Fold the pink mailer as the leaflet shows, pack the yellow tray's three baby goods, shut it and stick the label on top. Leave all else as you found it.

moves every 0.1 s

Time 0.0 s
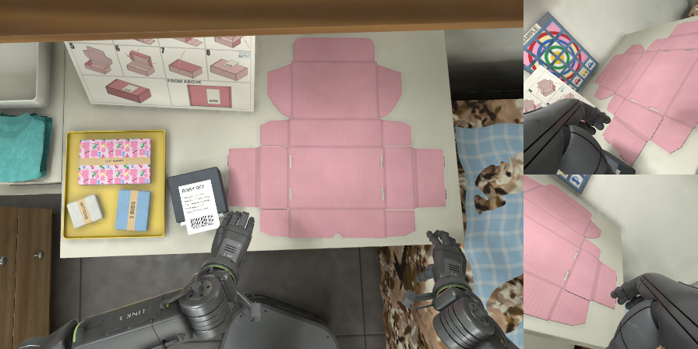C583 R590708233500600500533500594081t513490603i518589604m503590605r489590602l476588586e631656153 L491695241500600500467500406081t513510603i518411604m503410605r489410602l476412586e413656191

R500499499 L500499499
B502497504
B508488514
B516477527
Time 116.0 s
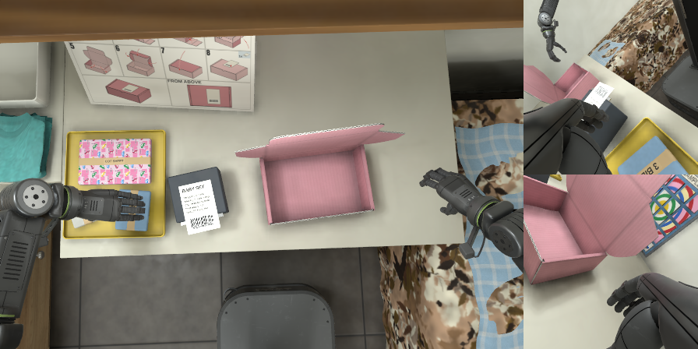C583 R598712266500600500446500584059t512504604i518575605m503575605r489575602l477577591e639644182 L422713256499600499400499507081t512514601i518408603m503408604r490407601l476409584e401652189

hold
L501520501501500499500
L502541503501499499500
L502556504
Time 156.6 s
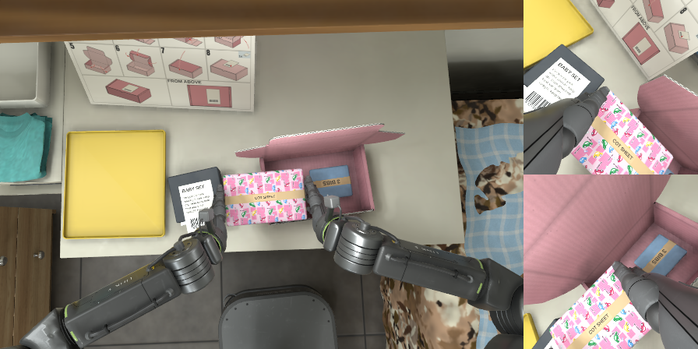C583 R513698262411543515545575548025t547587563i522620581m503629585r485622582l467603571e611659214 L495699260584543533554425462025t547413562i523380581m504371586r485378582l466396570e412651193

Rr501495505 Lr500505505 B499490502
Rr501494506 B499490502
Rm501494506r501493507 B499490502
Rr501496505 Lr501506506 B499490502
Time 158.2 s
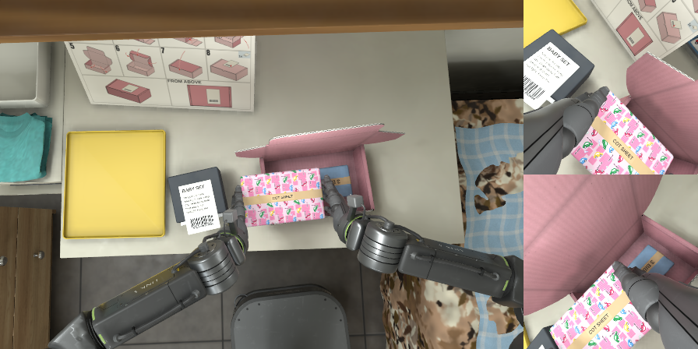C583 R523698262411543514544575549025t547587563i522620581m504629585r485622582l467603571e621659216 L505699260583543534554425462025t547413562i523380581m504371586r485379582l466396570e422651191

B499494501
Rm499493507 B499493501
B500492501
Lm500505505r501506507 B500491501
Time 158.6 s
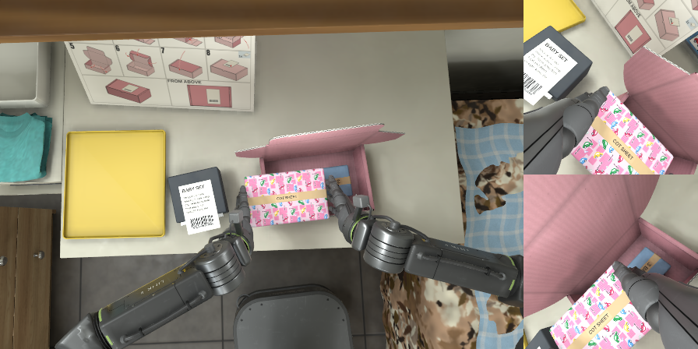C583 R525698262411543514544575549025t547587563i522620581m504629585r485622582l467603571e624659216 L507699259583543535555425463025t547413562i523380581m504371586r485379582l466396570e425651191

B499490502
Lr501505506 B499490502
B499490502
Lr501506506 B499490502
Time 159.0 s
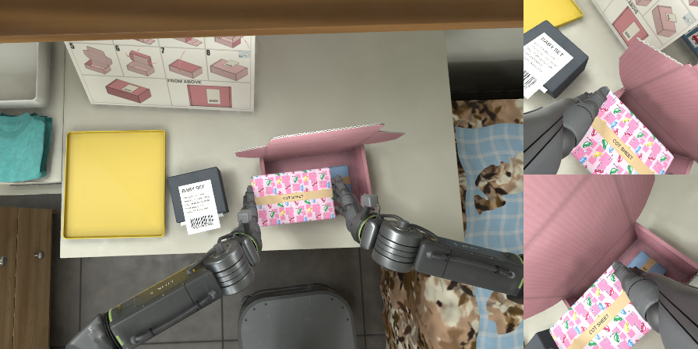C583 R529698262411543514544575549025t547587563i522620581m503629585r485622582l467603571e627659217 L511699259583543535555425463025t547413562i523380581m504371585r485378582l466396570e429651191

Rm500494507 Lr501507507 B499490502
Lr501506506 B499490501
Rr501495505 Lr501505505 B499491501
Rm500494506 B500493501
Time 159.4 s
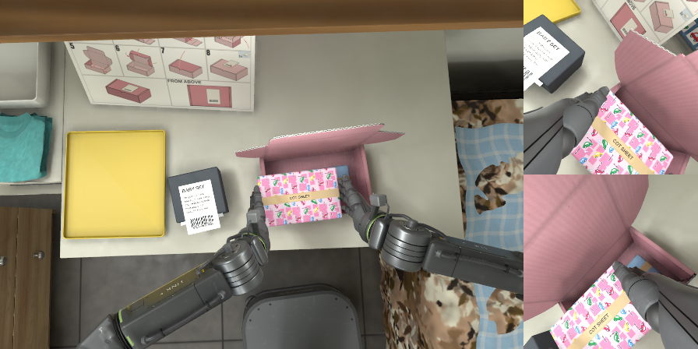C583 R533698262411543513544575549025t547587563i522620581m503629586r485622582l467603571e631659217 L515699260583543535555425463025t547413562i523380581m504371586r485378582l466396570e433651190

Rm500495506 B500494501
Rr501495506 B500496501
Rm500493507 B499497501
Rm500490509
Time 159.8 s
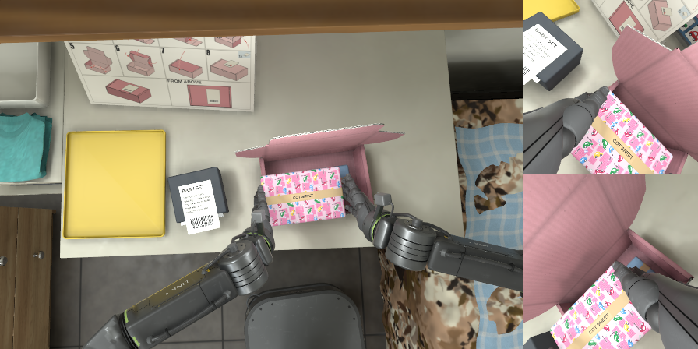C583 R535698262411543513543575550025t547587563i522620581m504629586r485622582l467603571e633659217 L516699260583543536555425463025t547413562i523380581m504371585r485378582l466396570e434651190

Rm500491508r500495505 Lm500505506
Rm500494505r500496504 B500498500
B500496500
Rm500494506 Lm500505506 B500494501
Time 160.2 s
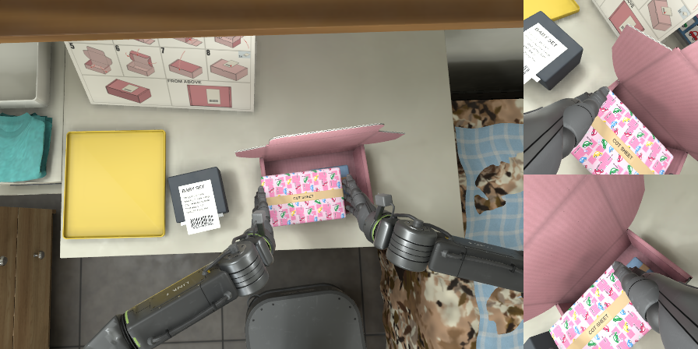C583 R535698262411543513544575550025t547587563i522620581m504628586r485621582l467603571e634659217 L517699260583543536555425463025t547413562i523380581m504371585r485378581l466396570e435651190

Rm500495506 Lm500506506 B500493501
Lr501506507 B499492502
Rm500493507 Lm500507507 B499491502
Rm500493507 Lm500505505 B499490502
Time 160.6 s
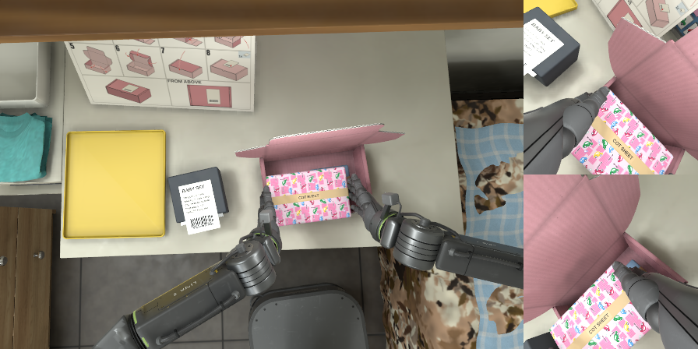C583 R538698262411543512543575550025t547587563i522620581m504629585r485622582l467603571e637659218 L519699260583543536555425464025t547413563i523380581m504371586r485378582l466396570e438651190

Lr501507506 B499490501
Lm500505505r501507507 B499490501
Lr501506506 B499490502
L503499499 B499490502
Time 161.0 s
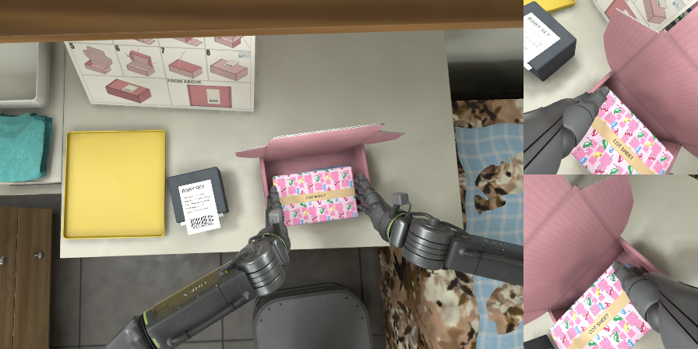C583 R542698263411543512543575550025t547587563i522620581m504629585r485622582l467603571e641659219 L524699260582543536556425464025t547413562i523380581m504371586r485379582l466396570e443651189

Lr500506505 B500491501
Rr501495505 B500492501
B499494501
Lr501507507 B499495501
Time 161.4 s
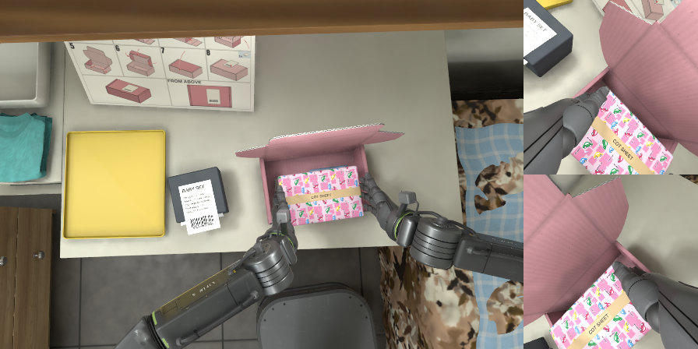C583 R545699263411543512543575550025t547587563i522620581m504629586r485622582l467603571e644659219 L527699260582543537556425464025t547413562i523380581m504371586r485379582l466396570e446651189

Lr501506506 B500497501
hold
Rm500494507 Lr501506507
hold
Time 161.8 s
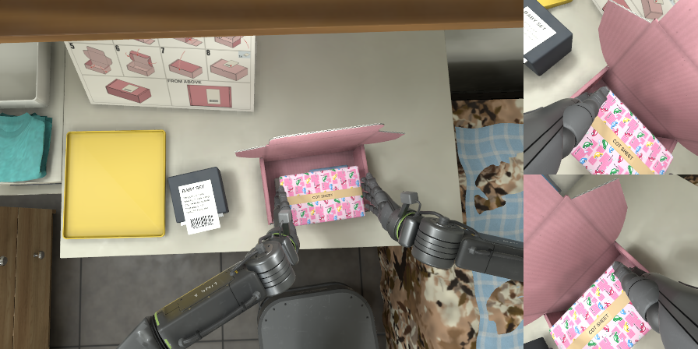C583 R545698263411543511543575550025t547587563i522620581m504629586r485622582l467603571e644659219 L527699260582543537556425464025t547413562i523380581m504371586r485379582l466396570e446651189

hold
Rm500494506 Lr500505506
Rm500495505
Lr500505505
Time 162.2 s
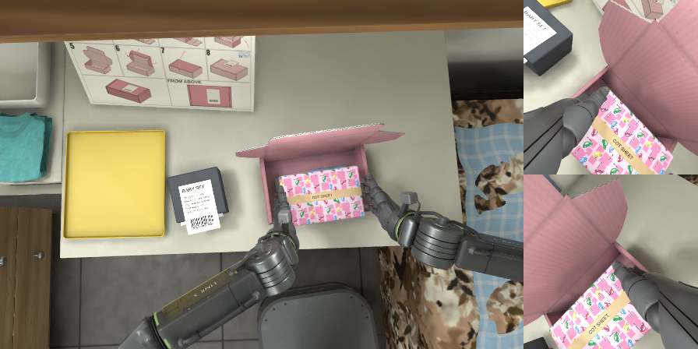C583 R545698263411543511543575550025t547587563i522620581m504629586r485622582l467603571e644659219 L527699260582543537556425464025t547413562i523380581m504371586r485378582l466396570e446651189

Rm500494506 Lr501507507
hold
Lr501505505
Rr500495506
hold
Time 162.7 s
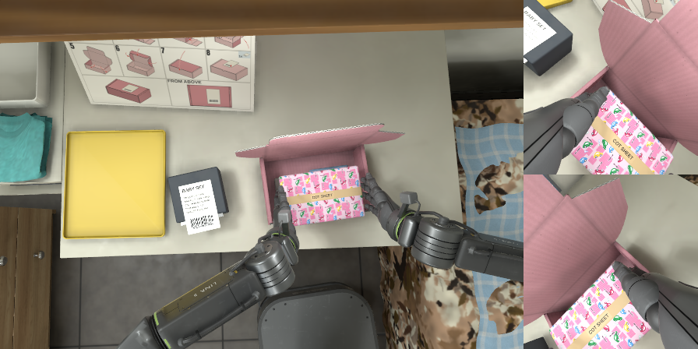C583 R545698263411543511543575550025t547587563i522620581m504629585r485622582l467603571e644659219 L527699260582543537556425464025t547413563i523380581m504371586r485378582l466396570e446651189

R497499498
R496504505m500494507r500496505 L502505507
R494512515r500495505 L501513517501501498500
R493522519500500502500r500494506 L500522521
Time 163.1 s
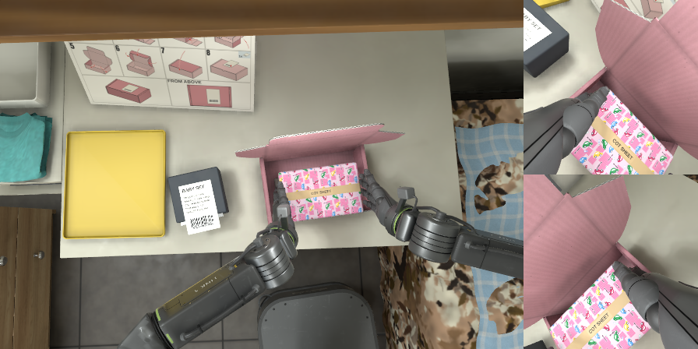C583 R545701266411543511543575550026t547587563i522620581m504630585r485622582l467603571e643660220 L526701263582543537555425464025t547413562i523380581m504371585r485378581l466396570e447651190

R493530516m500493507r501493507 L500530517
R495534509m500492507r500495505 L501534510
R496536502e491517499 L502537504e509518504
R497531499m500494506 L503532500
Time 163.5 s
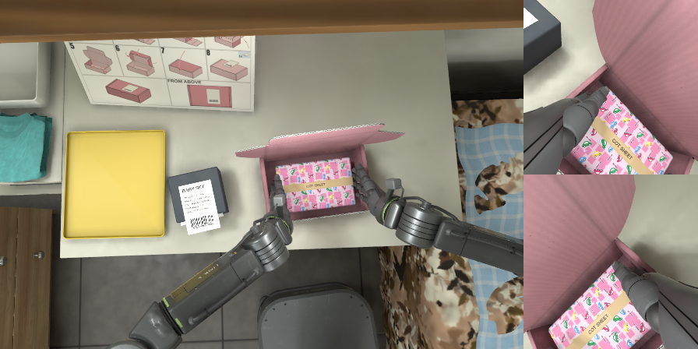C583 R544713270411543512543575550025t547587563i522620581m504628586r485621582l467603571e640665220 L526714267582543537555425464025t547413562i523380581m504371585r485378581l466396570e450657192

R497525498m500493507 L504525499r500506506
R497516499500501499500r501496505 L503517500500499501500m499505507
R497510499501504495500m500493507 L503511501499497505500
R497505501501506492500 L502506501499495509500r501506506e511509507
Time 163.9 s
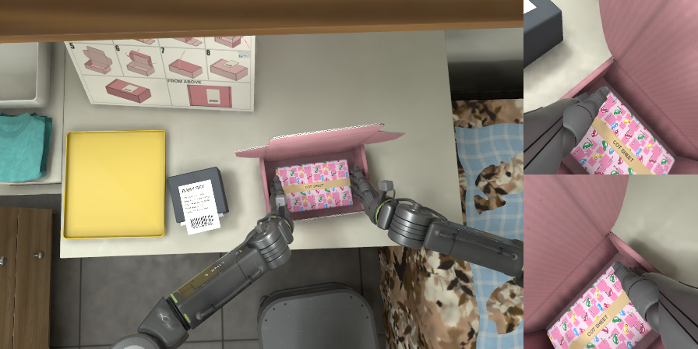C583 R544719270412546514546574549025t547587563i522620581m504628587r485621583l467603571e638668220 L526719268581546538558427465025t547413562i523380581m503372587r485379582l466395570e452660193

R498504501502506490500m500494506r500498502 L501505502499493510500m500506506r501506506e511514505
R499502501501505492500m500495505 L500503501499494508500m500503503e509513503
Lm500501501
R500488499r500502498 L500488499m500499499e501502500
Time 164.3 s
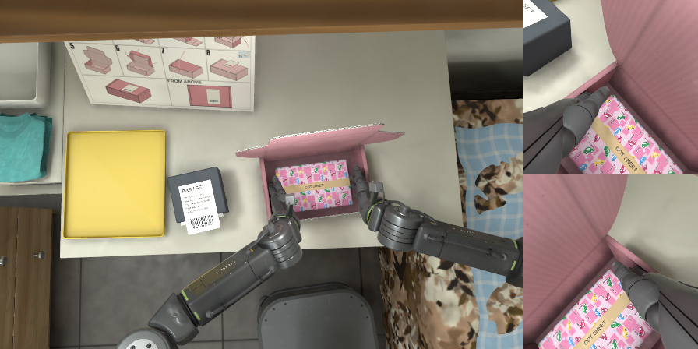C583 R544721271418554520556568547022t547587563i522620581m503623592r485619585l467603571e634668222 L525721269573554542568433470023t547413562i523380581m503376591r486384587l466395570e455664194

R500471499r500502497 L501471499m500497496
R500457499m500499501r500502497 L501457499m500496496r500500501
R500451499m500506494e504475506 L501452498m500496496r499495495
R500463499m500507493e502480505 L500463498r499494494
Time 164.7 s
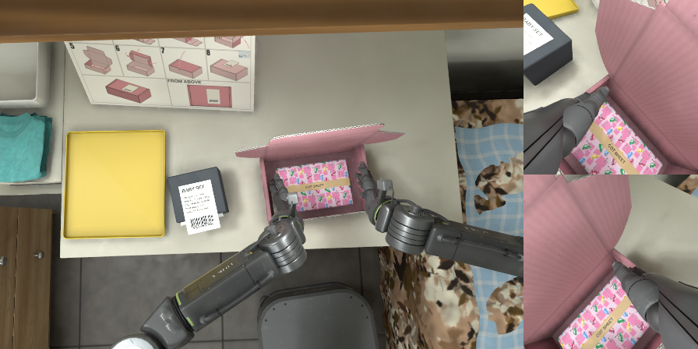C583 R544707271418554520556568547023t547587563i522620581m503625590r485621582l467603571e635663223 L526707268573554542568433470025t547413562i523380581m503371586r485382586l466395570e454660194

R500479499e500489503 L500480499
R500493499 L500493500
hold
hold
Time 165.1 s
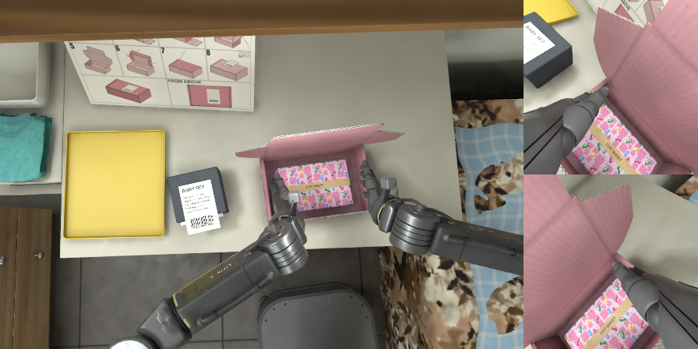C583 R543703271418554520556568547025t547587563i522620581m503628586r485621582l467603571e635660224 L526704269573554542567432470025t547413562i523380581m503371586r485378582l466395570e453658194

hold
hold
R501501490507490496500 L500492493506510505500
R501503481514481493500 L500485487511519511500
R503505474519474491500 L498479482515526514500e484486488
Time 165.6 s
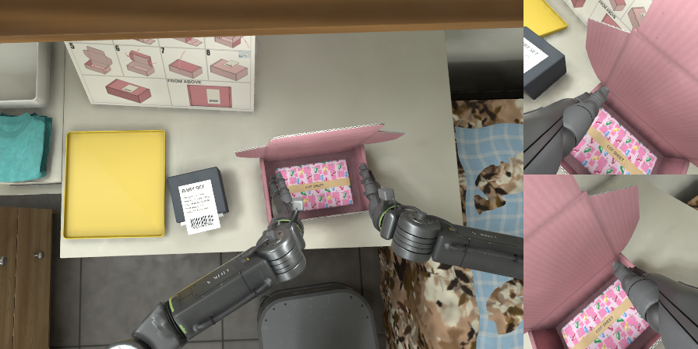C583 R544704267419557514552559561025t547587563i522620581m503629586r485621582l467603571e637660223 L526701266574557536567441455025t547413562i523380581m503371586r485378582l466395570e451657193

R504506472520473491500 L497479481516528515500e484485487
R505506473520473491500 L495480482516528514500e483484485
R506507475520473490500 L494481483516528514500
R508508477519473490500 L492481485515527514500
